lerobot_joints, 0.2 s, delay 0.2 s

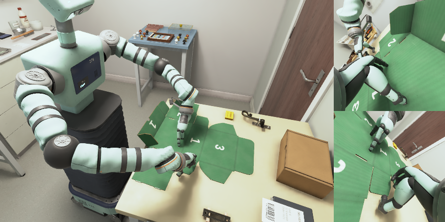R joints 75 51 -76 69 126 -42 -37, 625 -164 13, 13 7 -99, 46 88 12, 30, tips 13 10 91, 13 68 91, 5 37 63. L joints 68 28 -54 71 104 -72 -15, 549 -7 10, 0 -1 -100, -17 99 -1, 62, tips 13 12 102, 13 -89 104, 5 -37 63. Torso joints 239. Base. Camera 700 -616 677, -26 73 -63, 94 35 1
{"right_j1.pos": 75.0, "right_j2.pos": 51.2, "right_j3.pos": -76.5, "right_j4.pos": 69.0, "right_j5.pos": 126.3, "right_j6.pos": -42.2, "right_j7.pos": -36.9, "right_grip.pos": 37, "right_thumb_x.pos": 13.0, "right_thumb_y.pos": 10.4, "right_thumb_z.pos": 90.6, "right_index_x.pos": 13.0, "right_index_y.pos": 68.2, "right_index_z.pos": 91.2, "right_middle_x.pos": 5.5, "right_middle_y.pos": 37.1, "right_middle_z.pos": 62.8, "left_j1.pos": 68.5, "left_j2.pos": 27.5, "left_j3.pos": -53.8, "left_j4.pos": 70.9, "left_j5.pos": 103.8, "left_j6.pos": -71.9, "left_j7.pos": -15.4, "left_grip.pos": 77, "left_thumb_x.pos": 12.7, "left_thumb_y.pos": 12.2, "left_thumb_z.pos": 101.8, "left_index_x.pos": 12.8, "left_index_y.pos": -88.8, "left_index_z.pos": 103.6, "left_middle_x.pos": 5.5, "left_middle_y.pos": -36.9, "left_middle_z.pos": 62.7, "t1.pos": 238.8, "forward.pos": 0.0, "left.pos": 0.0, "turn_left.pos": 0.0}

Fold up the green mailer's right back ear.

{"right_j1.pos": 74.6, "right_j2.pos": 49.3, "right_j3.pos": -77.5, "right_j4.pos": 66.8, "right_j5.pos": 126.8, "right_j6.pos": -40.9, "right_j7.pos": -38.7, "right_grip.pos": 37, "right_thumb_x.pos": 13.2, "right_thumb_y.pos": 10.6, "right_thumb_z.pos": 90.5, "right_index_x.pos": 13.3, "right_index_y.pos": 68.6, "right_index_z.pos": 91.6, "right_middle_x.pos": 5.5, "right_middle_y.pos": 37.0, "right_middle_z.pos": 62.8, "left_j1.pos": 67.5, "left_j2.pos": 26.7, "left_j3.pos": -54.0, "left_j4.pos": 69.3, "left_j5.pos": 103.1, "left_j6.pos": -71.2, "left_j7.pos": -17.0, "left_grip.pos": 59, "left_thumb_x.pos": 13.9, "left_thumb_y.pos": 3.7, "left_thumb_z.pos": 103.6, "left_index_x.pos": 14.0, "left_index_y.pos": -74.2, "left_index_z.pos": 106.9, "left_middle_x.pos": 5.5, "left_middle_y.pos": -36.9, "left_middle_z.pos": 62.6, "t1.pos": 238.6, "forward.pos": 0.0, "left.pos": 0.0, "turn_left.pos": 0.0}
